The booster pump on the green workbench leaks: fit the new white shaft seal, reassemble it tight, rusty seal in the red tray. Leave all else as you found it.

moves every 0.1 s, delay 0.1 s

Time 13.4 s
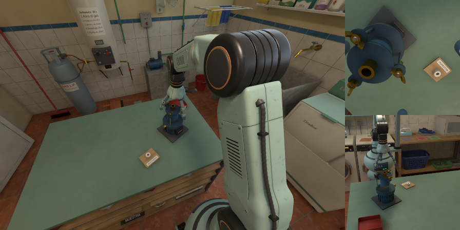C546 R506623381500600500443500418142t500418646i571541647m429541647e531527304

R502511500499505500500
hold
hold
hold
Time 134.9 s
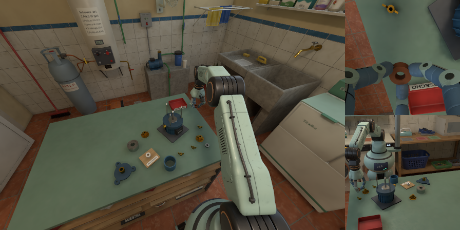C546 R543656422500600499406500535023t500478646i515509646m484509646e544565338

R507560504
R504556502
R502546501
R500533501
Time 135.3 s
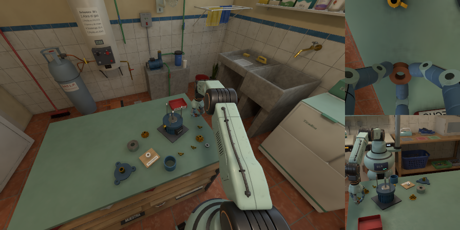C546 R546680424500600500406500535023t500478646i515509646m484509646e545580344

R499519500
R499509500
R500503500
hold
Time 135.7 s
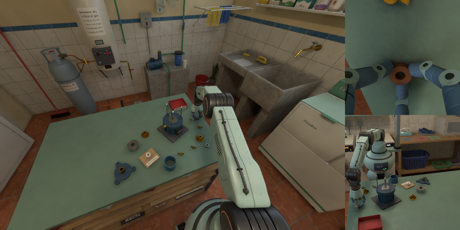C546 R546688424500600500406500535022t500478646i515509646m484509646e545587346

hold
Rt500505498i494497497m506496497
R500500500t500500501i499500500m500500501
R500499500t500498500i502501500m498501500
R500497500t500496500i503502500m496502500
R500486500t500493500i508505500m491505500
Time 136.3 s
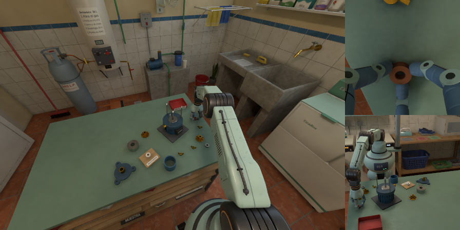C546 R546687424500600500406500535026t500476646i517509646m483509647e545587346

R500471499t500493500i508505500m492505500
R499456498t500498500
R497445496
R493442493
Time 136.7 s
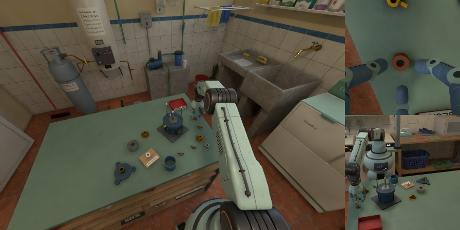C546 R546676424500600500406500535042t500469646i524514646m475514646e545578343

R489440489
R485443484
R480446480
R475452474
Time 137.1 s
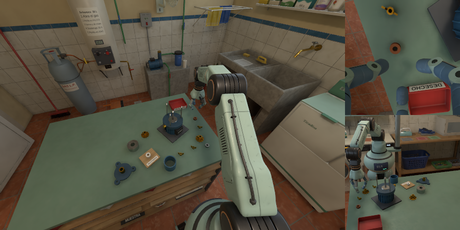C546 R541650419500600501406500535043t500471646i525515646m474515646e543560336

R470457470
R466464465
R463471462
R460479459
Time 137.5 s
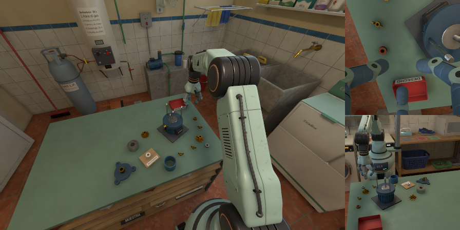C546 R529631407500600501406500535043t500471646i525515646m474515646e537542323

R458486458
R457491457
R457495456
R457500456
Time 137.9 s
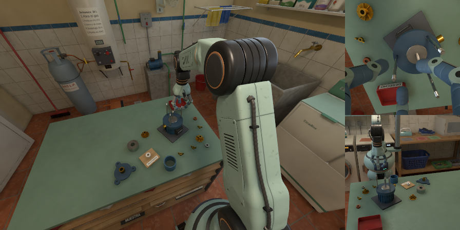C546 R510624389500600501406500535043t500471646i525515646m474515646e531530309

R458504457
R457508457
R458512458
R459518459
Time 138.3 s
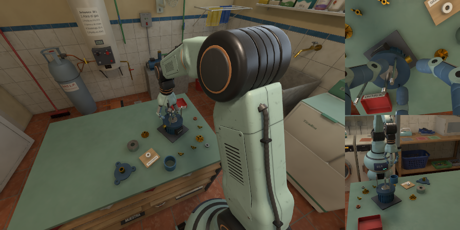C546 R491625370500600501406500535043t500471646i525515646m474515646e526525298

R461524461
R464532464
R468539468
R475546474
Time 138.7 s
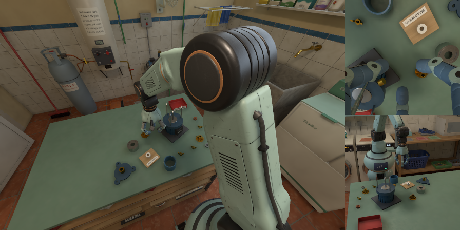C546 R474636352500600500406500535043t500471646i525515646m474515646e518525294

R480552479
R486555487
R491556491
R496545496
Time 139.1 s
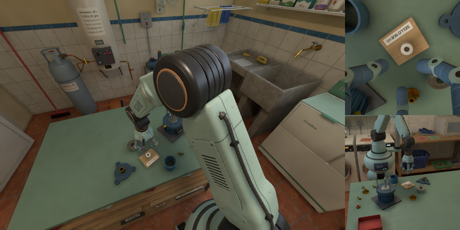C546 R465658343501600500406501535043t500471646i525515646m474515646e507533299

R499532498
R500517500
hold
hold
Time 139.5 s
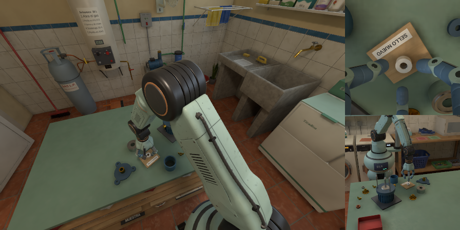C546 R464673342500600500406500535043t500471646i525515646m474515646e501541304

hold
R498503503
R497507506
R498515505
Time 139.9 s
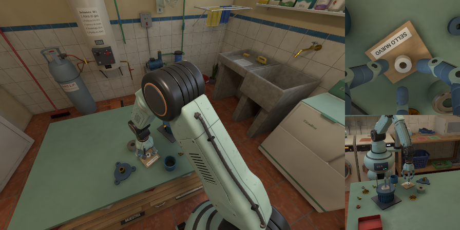C546 R463674343500600500406500535043t500471646i525515646m474515646e500541305

R499521502
R500520500
R500515500
R500508500
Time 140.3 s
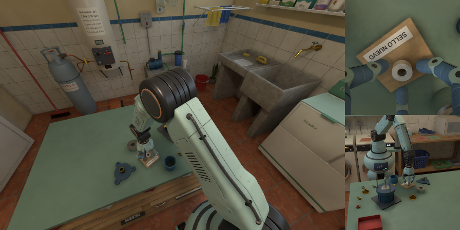C546 R463682343500600500406500535043t500471646i525515646m474515646e498547308

hold
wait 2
Rt500504500i497498500m504498500
hold
Rt500504500i497498500
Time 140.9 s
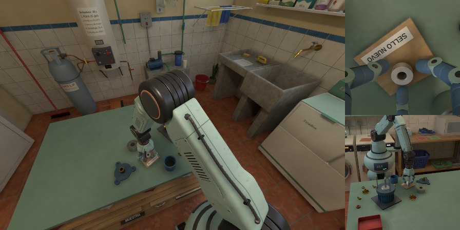C546 R463683344500600500406500535039t500473646i524514646m476514646e497548309

Rt500504500i496498500m504498500
Rt500504500m504498500
Rt500504500i496498500m504498500
Rt500504500i496498500m504498500
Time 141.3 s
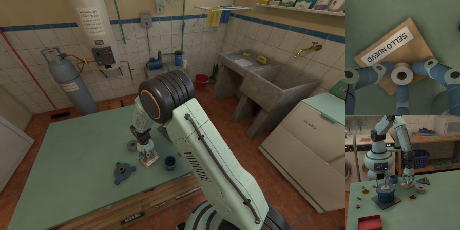C546 R463683344500600500406500535030t500478646i520512646m480512646e497548309

Rt500504500m504498500
Rt500499500i501500500m500499500
Rt500503498i495497497m505496497
Rt500507497i490494495m510493495
Rt500509496i489494495m511494494
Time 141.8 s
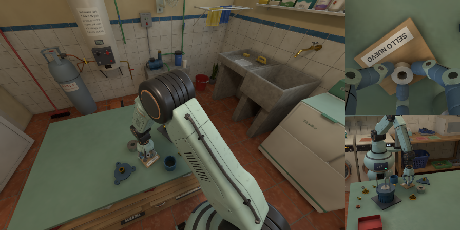C546 R463683344500600500406500535026t500479646i519511646m482510647e497548309

R500494500
R500483500t500509496m510494495
R501469501
R502457502i490494495m510493495
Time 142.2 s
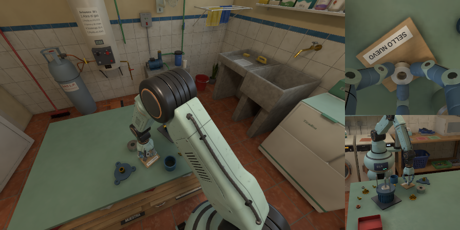C546 R463680344500600500406500535023t500480646i517510645m484510646e498546308

R504448505t500509496
R507444509t500510496i489493495m511492495
R511445515
R514446520m511492494
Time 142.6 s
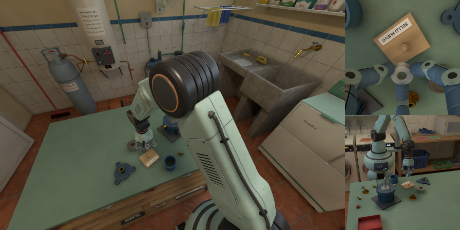C546 R464658346500600500406499535023t500480646i517510645m483510646e507534301

R517451526
R522456532500501499500
R526462538
R529469542
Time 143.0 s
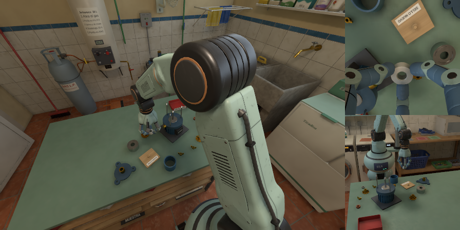C546 R472636357500600500407500536023t500480646i517510646m484510646e516527297

R530477544
R532483547
R533490548
R534494549
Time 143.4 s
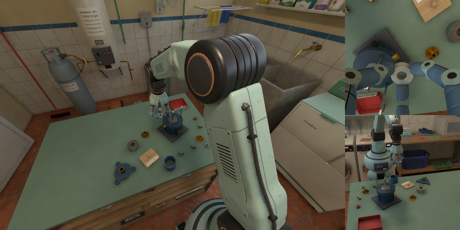C546 R485625376500600500407500536023t500480646i517510646m484510646e522529304

R531499545
R526505537
R517509524
R507512511
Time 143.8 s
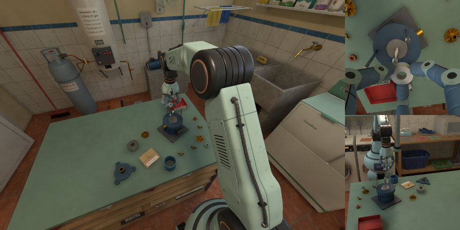C546 R499625395500600500407500536023t500480646i517510646m484510646e525537315

R502511503
hold
hold
Ri490492495m510491495
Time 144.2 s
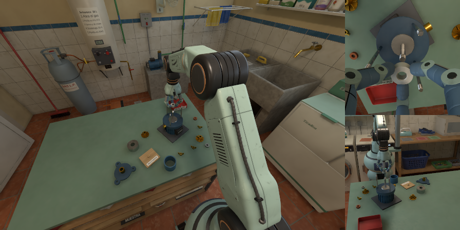C546 R501629398500600500407500536023t500480646i517510646m484510646e526540318

hold
R499506500
R499517501
R499523501
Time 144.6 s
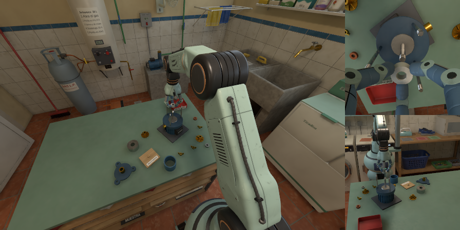C546 R501629398500600500407500536023t500480646i517509645m483509646e526540318

R500522500
R500520500
R500519500
R500523500
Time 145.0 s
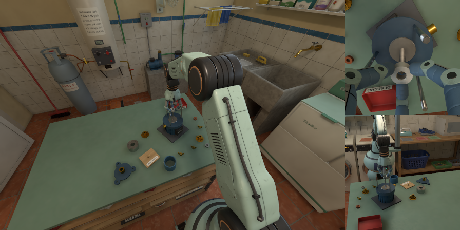C546 R501639398500600500407500536023t500480646i517509645m483509646e525543321

R500530500
R500533500
R500529500
R500524500
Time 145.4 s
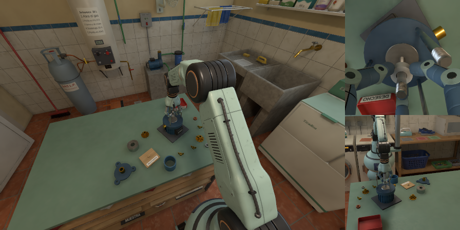C546 R501651398500600500407500536023t500479646i517509646m483509646e524547324

R500517500
R500510500
hold
hold
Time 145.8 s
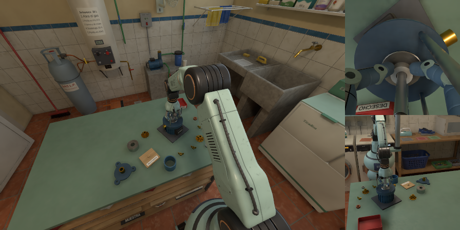C546 R501659398500600500407500536023t500479646i517509646m483509646e523551327

R500502500t500506498i495496498m505496497
Rt500499500i499500500m501500500
R500501500t500498500i502501500m498501500
R500498500t500496500i504502500m497502500
R500485500t500493500i507504500m492505500
R500469500t500493500m492505500
R500452500t500496500m494503500
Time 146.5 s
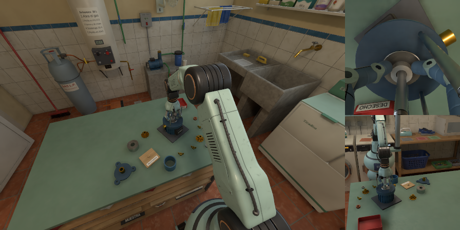C546 R501656398500600500407500536032t500475646i521511646m480511646e523549325

R500442500
R500447500i501501500
R502460499
R510474496
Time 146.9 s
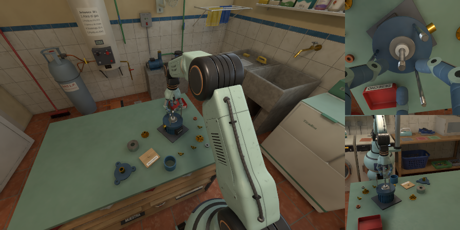C546 R501634398500600501407500536042t500471646i525514646m474514646e525541319

R520485491
R537494484
R551500478
R557508475
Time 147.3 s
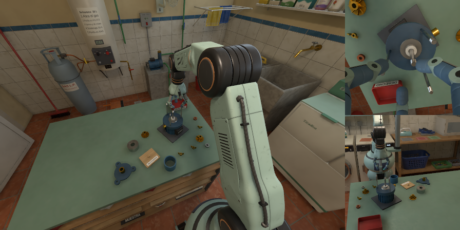C546 R510626394500600501407500536043t500471646i526514646m474515646e531534314

R557517475
R552529477
R546539480
R537549485
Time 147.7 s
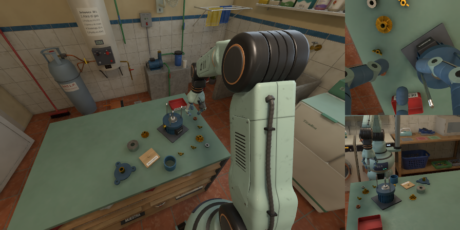C546 R534634384500600501407500536043t500471646i526514646m474515646e540528307

R528556488
R518561492
R510559496500500500500
R505550498
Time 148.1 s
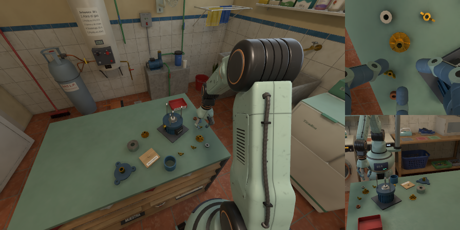C546 R547657378500600500407500536043t500471646i526514646m474515646e545534315

R502536499
R500518499
hold
R500500500
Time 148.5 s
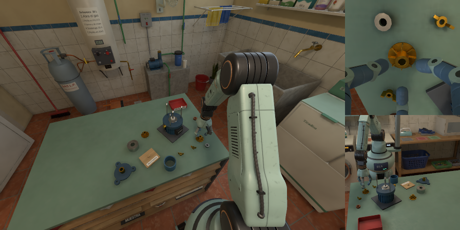C546 R548674377500600500407500536043t500471646i526514646m474515646e546542323

hold
R500502500t500503500i497499500m503499500
R500510500t500503499i497499499m504498499
R501520501t500502500i498499500m503499500
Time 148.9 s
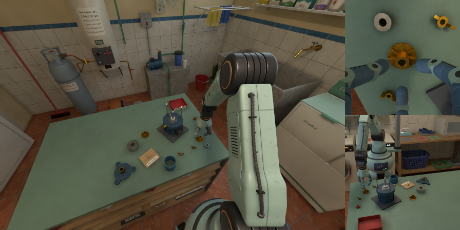C546 R548675377500600500407500536040t500472646i524514646m475514646e546542324

R501523501t500503499i497498499m503498499
R500521500t500500501i500500501m500500501
R500512500t500503499i497498499m504498499
R500504500t500498501i501501501m499501501
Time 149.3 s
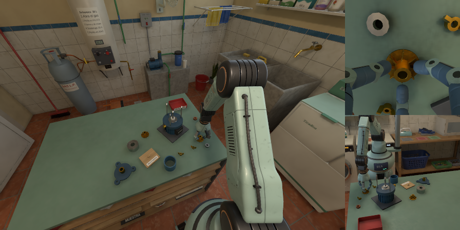C546 R549684377500600500407500536036t500474646i522513646m478513646e546548328

Rt500499501
Rm498501501
Rt500505500i497498500m504498500
Ri496498500
Rt500506500i496498500
